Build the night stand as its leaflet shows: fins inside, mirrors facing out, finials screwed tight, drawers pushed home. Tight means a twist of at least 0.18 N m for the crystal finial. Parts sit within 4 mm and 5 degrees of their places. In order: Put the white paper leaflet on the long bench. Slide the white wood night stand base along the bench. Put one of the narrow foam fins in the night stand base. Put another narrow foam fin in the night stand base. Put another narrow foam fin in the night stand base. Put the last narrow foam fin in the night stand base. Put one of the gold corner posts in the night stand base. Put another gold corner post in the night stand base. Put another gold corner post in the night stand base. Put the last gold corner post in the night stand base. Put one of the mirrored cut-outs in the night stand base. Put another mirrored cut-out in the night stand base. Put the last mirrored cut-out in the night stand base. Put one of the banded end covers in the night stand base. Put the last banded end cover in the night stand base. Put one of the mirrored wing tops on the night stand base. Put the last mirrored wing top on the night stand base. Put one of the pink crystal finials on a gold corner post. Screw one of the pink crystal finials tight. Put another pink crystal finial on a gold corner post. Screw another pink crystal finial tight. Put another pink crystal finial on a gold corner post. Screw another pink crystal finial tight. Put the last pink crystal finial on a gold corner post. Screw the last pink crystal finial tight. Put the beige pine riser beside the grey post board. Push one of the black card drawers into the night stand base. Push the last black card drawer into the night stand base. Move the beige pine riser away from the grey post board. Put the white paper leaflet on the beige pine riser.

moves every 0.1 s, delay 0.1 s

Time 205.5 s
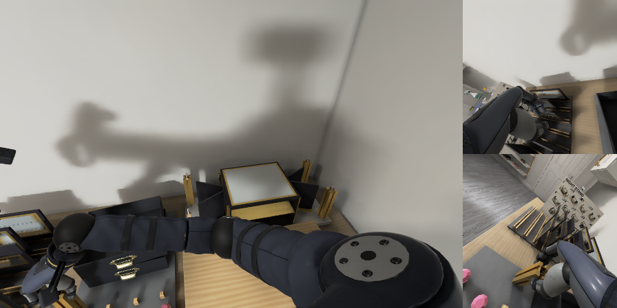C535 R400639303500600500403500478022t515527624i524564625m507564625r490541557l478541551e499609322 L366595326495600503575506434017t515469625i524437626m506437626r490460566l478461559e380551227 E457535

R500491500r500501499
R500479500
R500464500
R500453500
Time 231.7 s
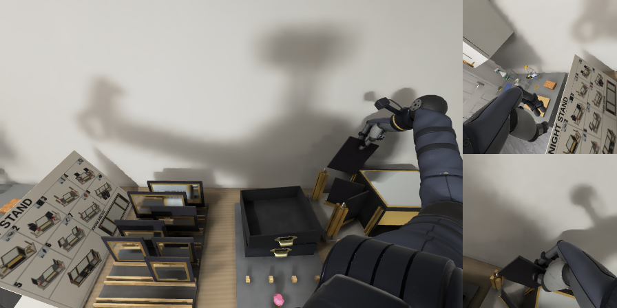C535 R615601407474597504515500599001t515537625i524552626m506554625r490543556l478542551e604585312 L365578326495600503575506434017t515469625i524437626m506437626r490460566l478461559e382543228 E457535

hold
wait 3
R500499500
Ri498494498m500496497
hold
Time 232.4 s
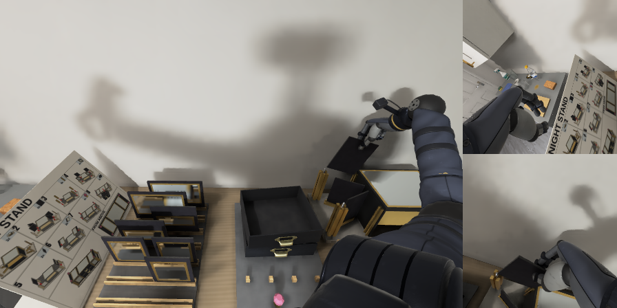C535 R615600407475597504515500599001t515537625i524552626m506554625r490543556l478542551e604585312 L365578326495600503575506434017t515469625i524437626m506437626r490460566l478461559e382543228 E457535

hold
R502500499500499500500
R504500499
R505500500
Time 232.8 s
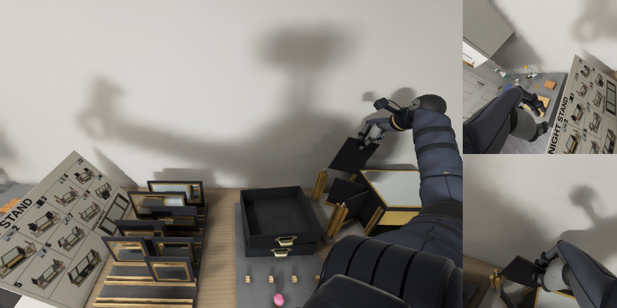C535 R616601407475597503515500599001t515538624i524552626m507554624r490543556l478542551e604585312 L365578326495600503575506434017t515469625i524437626m506437626r490460566l478461559e382543228 E457535

R504500500
hold
hold
hold
R496501500500500496500
